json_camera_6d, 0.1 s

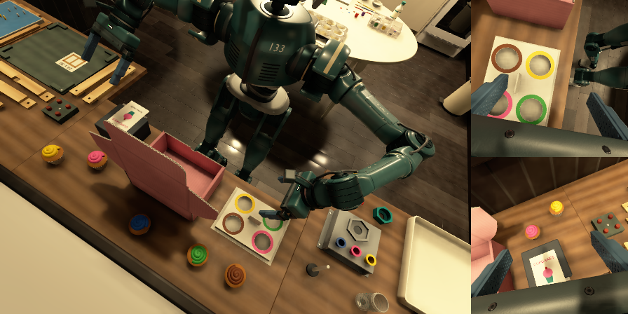R -358 -236 620, -57 78 25, -75 -62 23, 110. L 106 108 646, -56 18 81, 51 -70 50, 110. Base. Camera 715, 16 -50 -85
{"right": {"position": [-0.358, -0.236, 0.620], "rotation": [-0.333, 0.053, -0.941, -0.751, -0.618, 0.231], "gripper": 0.110}, "left": {"position": [0.106, 0.108, 0.646], "rotation": [-0.659, -0.690, -0.300, 0.507, -0.702, 0.501], "gripper": 0.110}, "base": [0.000, 0.000, 0.000]}

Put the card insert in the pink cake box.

{"right": {"position": [-0.357, -0.236, 0.620], "rotation": [-0.332, 0.053, -0.942, -0.752, -0.618, 0.231], "gripper": 0.110}, "left": {"position": [0.107, 0.108, 0.646], "rotation": [-0.659, -0.690, -0.300, 0.507, -0.702, 0.500], "gripper": 0.110}, "base": [0.042, -0.012, -0.006]}
